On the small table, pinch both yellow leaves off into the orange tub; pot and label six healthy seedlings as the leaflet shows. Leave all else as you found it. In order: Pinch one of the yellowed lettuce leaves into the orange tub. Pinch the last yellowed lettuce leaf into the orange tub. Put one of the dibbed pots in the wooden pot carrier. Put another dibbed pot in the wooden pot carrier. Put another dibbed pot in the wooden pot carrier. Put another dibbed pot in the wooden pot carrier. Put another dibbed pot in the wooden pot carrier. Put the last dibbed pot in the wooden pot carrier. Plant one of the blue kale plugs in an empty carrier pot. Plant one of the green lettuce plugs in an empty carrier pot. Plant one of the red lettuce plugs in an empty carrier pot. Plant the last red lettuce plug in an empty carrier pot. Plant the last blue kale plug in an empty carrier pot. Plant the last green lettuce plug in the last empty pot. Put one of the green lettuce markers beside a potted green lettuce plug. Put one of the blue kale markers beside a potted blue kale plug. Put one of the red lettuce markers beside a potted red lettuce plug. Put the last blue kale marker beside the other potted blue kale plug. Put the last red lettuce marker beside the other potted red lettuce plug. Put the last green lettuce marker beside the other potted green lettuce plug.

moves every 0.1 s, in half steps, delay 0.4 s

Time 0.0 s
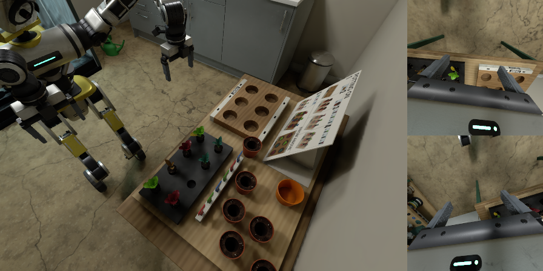C554 R391624345500600500568500574110e327580313 L474627419500600500568500573110e440567483

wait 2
L501500497499502498500
L504500494497502492500
L507500489496504489500
L509500484493508486500
L511498477492510482500
L514494472490512476500
L514490468486516473500
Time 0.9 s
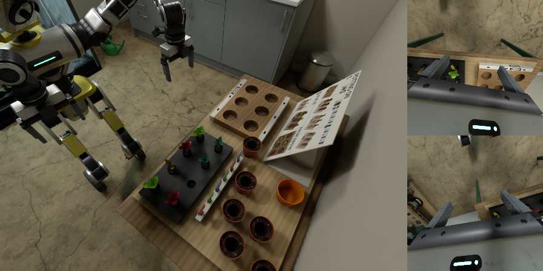C554 R391624345500600500568500574110e327580313 L475627418505600499569498572110e440566483

L512486462483518470500e491492510
L512482456481522469500e489490510
L509474452478524465500e488492515
L506466449474526462500e488496521
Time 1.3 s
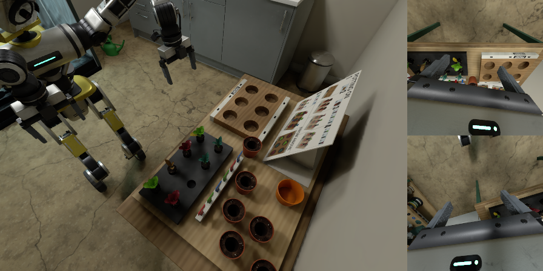C554 R391624345500600500568500574110e327580313 L478626412521597490575490565110e439566484

L503456448470528462500e486498526
L500446451467530460500e484502533
L499434460463530460500e483508544
L502426474460526463500e482516553
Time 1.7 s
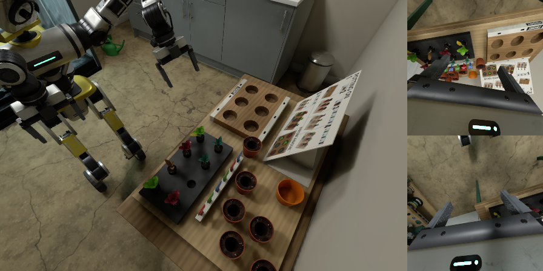C554 R391624345500600500568500574110e327580313 L480620401542585469582479554110e436564487

L507422489457524466500e482526559
L510424503455522469500e483538563
L507430514457520473500e487548560
L498440518459520478500e490556556
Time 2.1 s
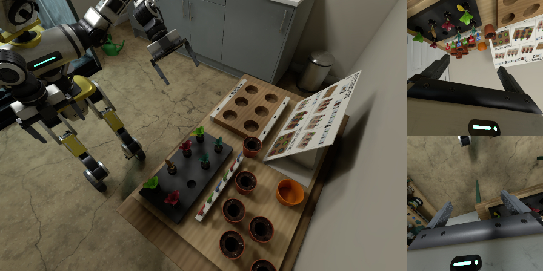C554 R391624345500600500568500574110e327580313 L480606393554558439584467543110e433565496

L486450515462524481500e495564548
L472460510466530480500e501572540
L454472501468534481500e506576530
L434482493473540482500
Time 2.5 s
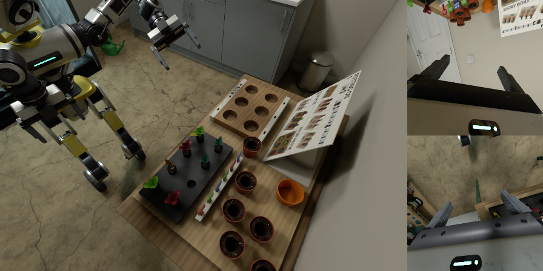C554 R391624345500600500568500574110e327580313 L481591395551523417583463541110e429575509

L416492484479546482500
L400502479483550481500e520570497
L387516478488556479500e528576488
L373526476494560477500e530566475
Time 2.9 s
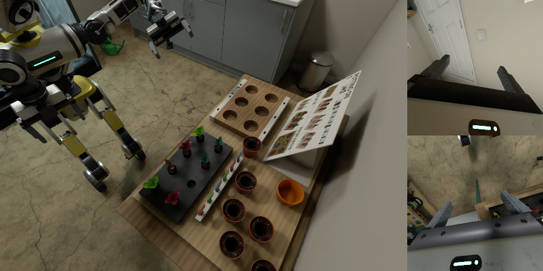C554 R391624345500600500568500574110e327580313 L471584396529496404587459528110e430591516

L366538480500560475500e533554467
L362548486505560473500e535546460
L364560492510562469500e536538452
L368572499517562463500e538526445
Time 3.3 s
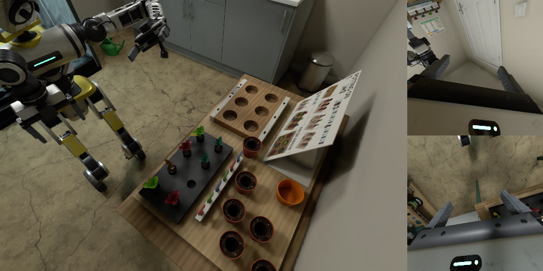C554 R391624345500600500568500574110e327580313 L447587390486486402584447496110e435605513

L380582507520556459500e534514446
L397590514523552456500e533504442
L416594520526548453500e532496438
L437596526529544450500e530488439
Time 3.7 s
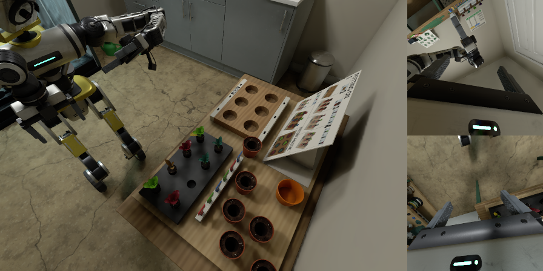C554 R391623345500600500568500574110e327580313 L417600388442502418559432457110e443614503

L459596529529538448500e525482443
L481590530528532446500e520476442
L497584528525526445500e517468444
L515576526525522443500e514468449
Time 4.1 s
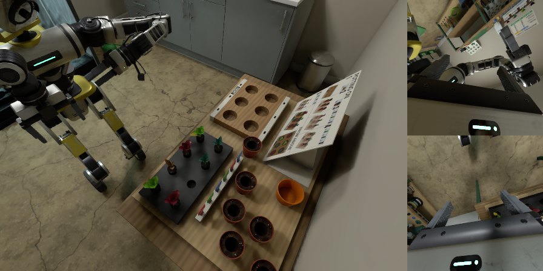C554 R391624345500600500568500573110e327580313 L398620392424539448513431429110e450613490

L529564524524518445500e511468452
L539552521520514449500e507466458
L544542517517510452500e503460465
L545530514514508455500e502468468
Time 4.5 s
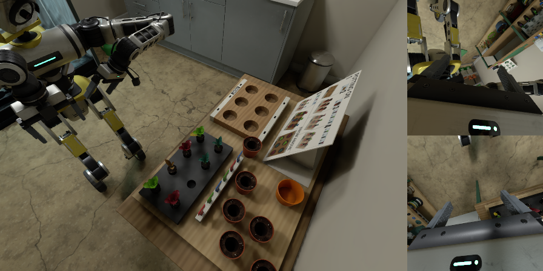C554 R391624345500600500568500574110e327581313 L396639398440576476471451418110e454607478

L546520510511506458500e501472472
L543516508509504463500e499472477
L538510506508502468500e497472480
L532504506506502475500e497478484
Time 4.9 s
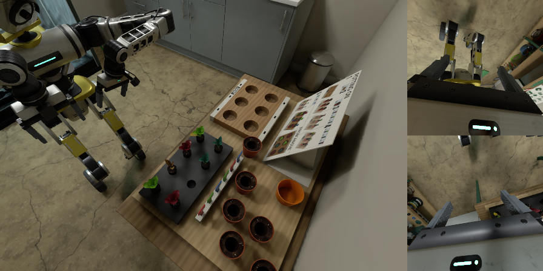C554 R391624345500600500568500574110e327580313 L406648402470595492451477416110e455600470

L525502504504502482500e496482489
L517500500502500487500e499490492
L509500501e499496496
L503500501501500497500
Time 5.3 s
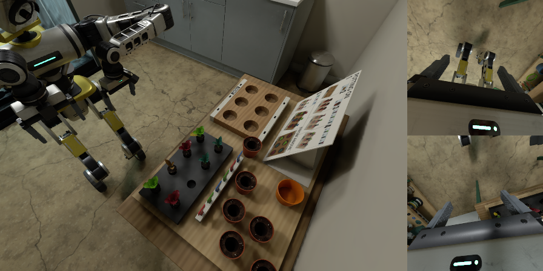C554 R391624345500600500568500573110e327580313 L414651404494600499445496416110e455595466

L500500500
hold
hold
B501500502
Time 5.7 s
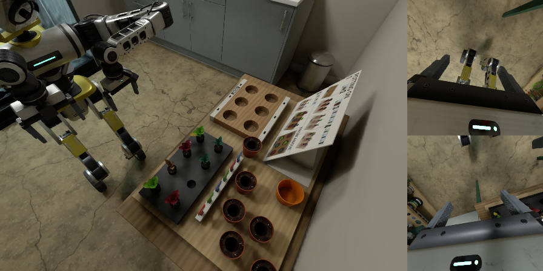C554 R391624345500600500568500574110e327580313 L416651404500600500445500416110e454593465

B507500511
B516500526
B525501542
R504502501 L502502501 B533502554
B539502563
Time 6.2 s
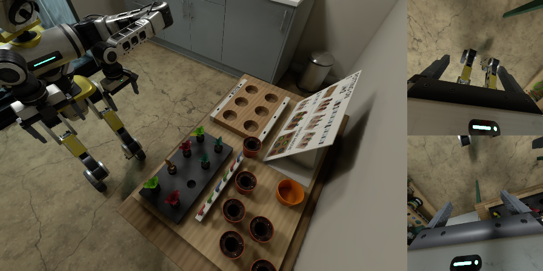C554 R391623345500600500567500574110e329580312 L417651404500600500446500416110e455593466

B541502568
B541503568
B538503563
B533502555
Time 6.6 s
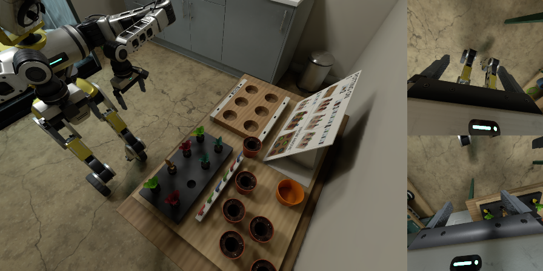C554 R411623347500600500557500582110e358580305 L429651408500600500457500410110e458593476

B525501543
B516500528
B508500512
R496498498 L498498498 B509500501
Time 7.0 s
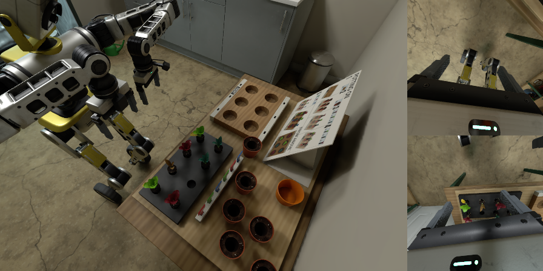C554 R441624353500600500539500592110e395580302 L445651417500600500476500403110e460593489

B521500497
B536500497
B549500497
B555500496
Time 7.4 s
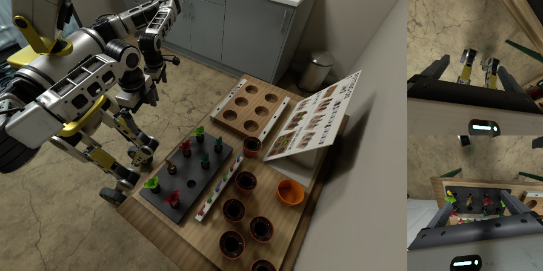C554 R451624357500600500532500595110e406580301 L450651421500600500483500401110e462593491

B553500496
B545500497
B533500498
B517500498
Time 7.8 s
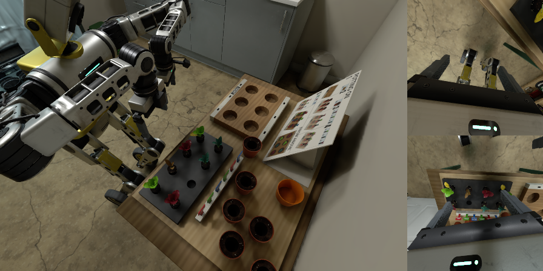C554 R466623350500600500533500594110e423580295 L466651414500600500482500402110e481593484

hold
hold
hold
hold
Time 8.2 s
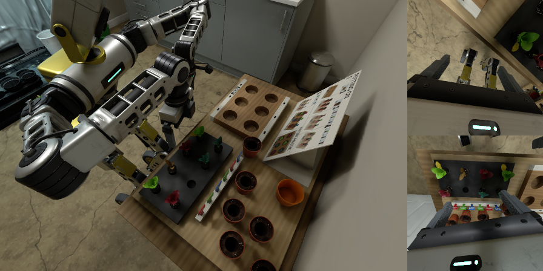C554 R483624343500600500534500594110e436580289 L484651407500600500481500402110e496593478

hold
R500500500 L500500500
hold
hold
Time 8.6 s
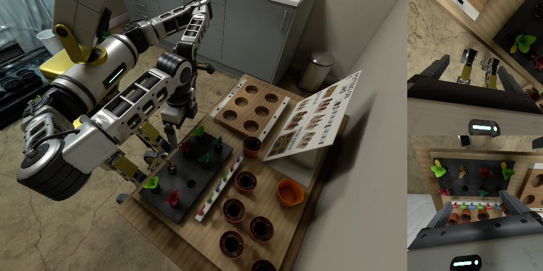C554 R482624343500600500534500594110e435580289 L483651407500600500481500402110e495593478

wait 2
E498508
E495523
E492536
E492534
hold
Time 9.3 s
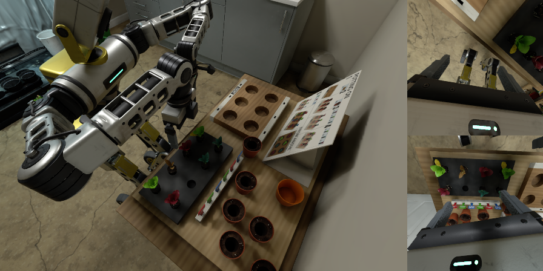C554 R482624343500600500534500594110e436580289 L483651407500600500481500402110e495593478

hold
hold
hold
hold
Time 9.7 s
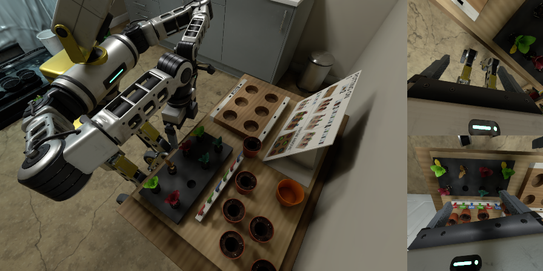C554 R482624343500600500534500594110e436580289 L483651407500600500481500402110e495593478

hold
R502500498500502500460 L500500498500500498460
R508500484500512498460 L500504484498500492460
R515502468498528496465 L503510468496500482460
R525504453496546494500 L510518444493500464466
R534506443494562492500 L512524424489500450500
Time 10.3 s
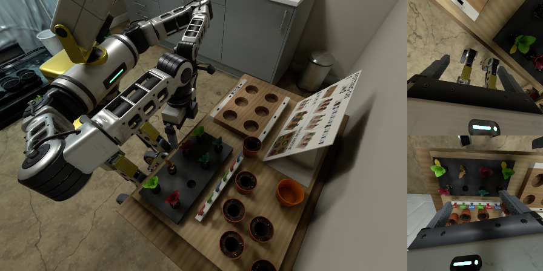C554 R482624343500600500535500594105e436580289 L483651407500600500481500402110e495593478

R534506445492570490500 L498526416487500446500
R529508453490570492500 L482524419487500448500
R525506467488570494500e506484512 L470526431489500458500
R521508479488570496500 L465532445493502472500
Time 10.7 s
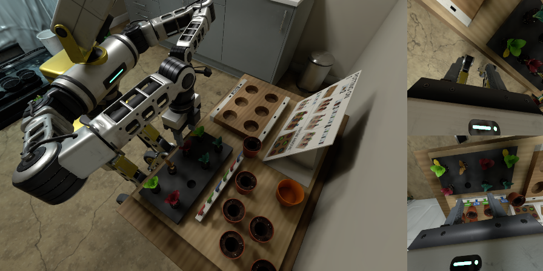C554 R487624336503600498558500582054e433581287 L485654398520598497481501402036e500591463

R516508492488570496500 L483534468496500486500
R512508504488570498500 L504530486498500494500
R510508516488570500500 L510518496
R505510528488570500500
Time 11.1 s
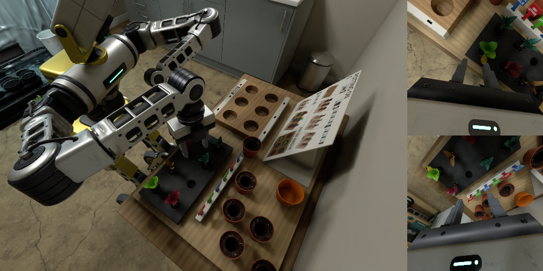C554 R493626326505599488592500540054e434578289 L481660382553585490481500402036e501592432

R499512540488570502500
R495512552488570504500e539488555
R494512558490570506500
R492512562490570508500e534490561
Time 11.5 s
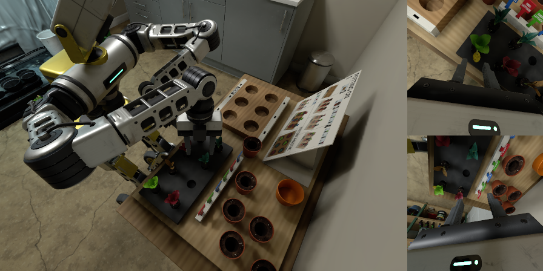C554 R495628328497598478599501488054e441576297 L481665379557582489481500402036e500595429

R494520562492572508500e532492563
R500524560492572508500e530504557
R504530558494570510500
R506538556496570510500
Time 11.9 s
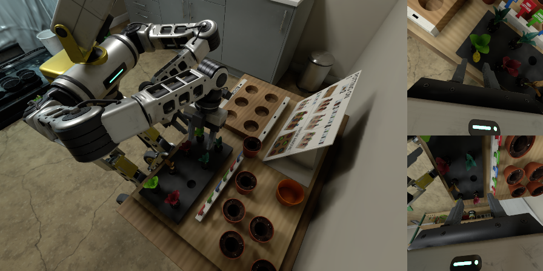C554 R494630340481595476579500439054e449574310 L481665379556582489481500402036e500595429

R511546554498570510500
R515552552500570512500
R521560551500570512500
R525566547502570510500
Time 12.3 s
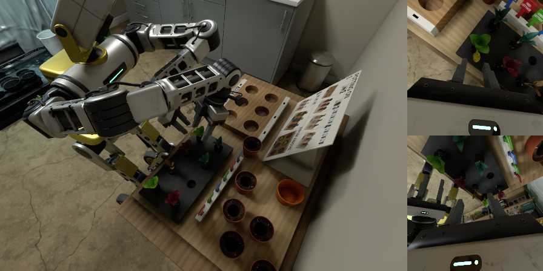C554 R494636353463592486536500407054e456578321 L481665379556582489481500402036e500595429

R523576547504566510500
R517582542504558508500
R503568532502538504500
R491546520502518502500
